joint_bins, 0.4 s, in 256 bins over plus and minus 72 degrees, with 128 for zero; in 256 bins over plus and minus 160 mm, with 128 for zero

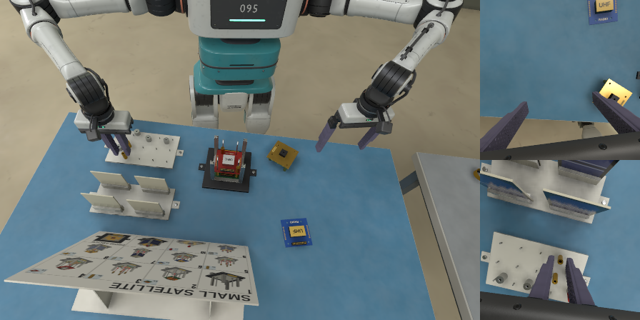R joints 77 83 -86 116 -95 83 39, 366 -398 902, 0 0 -100, -9 -100 0, 24. L joints 109 54 -108 105 100 -85 49, 449 269 988, 0 0 -100, 0 -100 0, 128. Torso joints 387. Base. Camera 834 -138 1603, -50 13 -86, 12 99 8

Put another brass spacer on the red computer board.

125 127 127 127 126 125 128 47 128 128 128 128 128 128 128 255 128 128 128 128
